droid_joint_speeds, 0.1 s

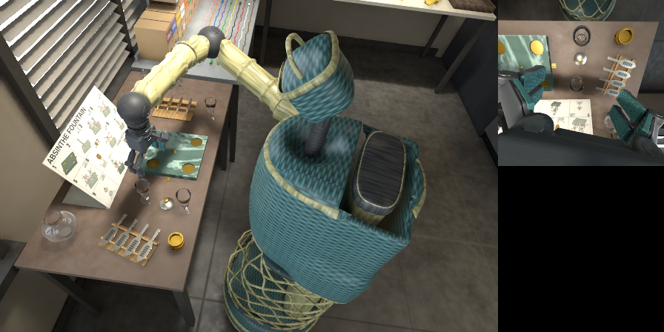R joints 102 21 96 115 105 94 -85, 545 103 1047, 0 1 -100, 0 100 1, 112. Torso joints 570. Base. Camera 34 593 1869, 19 -59 -78, -92 -39 7

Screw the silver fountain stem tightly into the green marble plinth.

[-0.06, 0.34, -0.04, -0.08, -0.09, 0.05, -0.43, 0.00, 0.001, 0.000, 0.000, 0.00]
